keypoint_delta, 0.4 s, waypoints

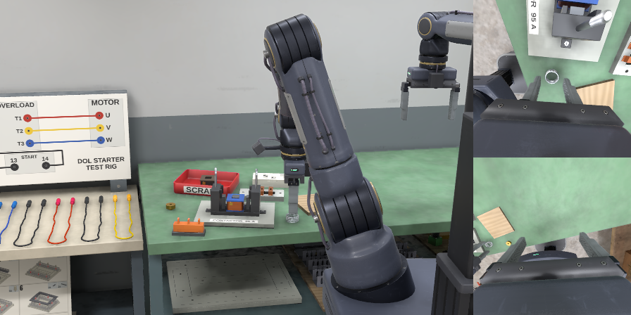R 488 339 1524, 0 100 0, 100 0 3, 110. L 139 534 1393, 0 100 0, 7 0 100, 45. Base. Camera 577, 0 29 96, 100 0 0

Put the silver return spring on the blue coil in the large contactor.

R500500500499501500499501500 L500526498500500500500500500 B500500500
